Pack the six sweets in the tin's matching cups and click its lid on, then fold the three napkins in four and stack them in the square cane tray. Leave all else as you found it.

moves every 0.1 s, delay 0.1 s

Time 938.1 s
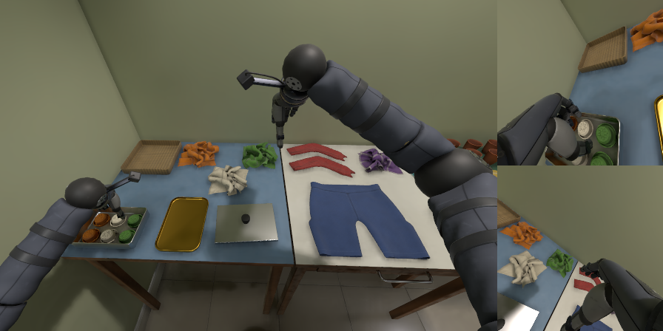C543 R520576368500600500502500600096t515488623i521606624m504606625r487607622l472604602e586561310 L400637346500600500560500420029t515483624i515422625m506457574r490460566l479461559e385609254 E500543

L544500500500507500500
L544501499499506499500
L544501500500506499500
L544501500500506500500
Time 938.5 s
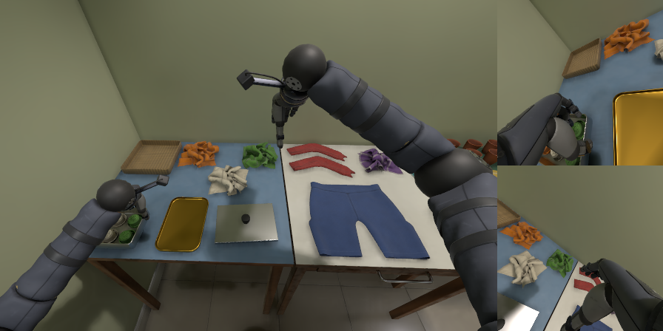C543 R520576368500600500502500600096t515488623i521606624m504606625r487607622l472604602e586561310 L420637346500600500551500414029t515483624i515422625m506457574r490460566l479461559e392614259 E500543

L543500500500506500500
L543500499500506500500
L544501499500506500500
L544501500500506499500e521506515
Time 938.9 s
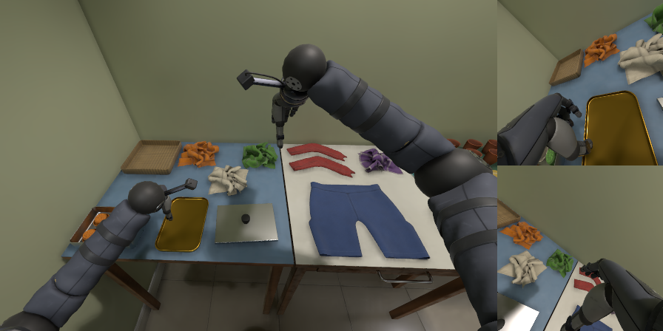C543 R520576368500600500502500600096t515488623i521606624m504606625r487607622l472604602e586561310 L439638346499600500543500410029t515483624i515422625m506457574r490460566l479461559e402618265 E500543

L544501500500507499500
L543501500500507500500
L543501499500506500500
L544500499500506500500
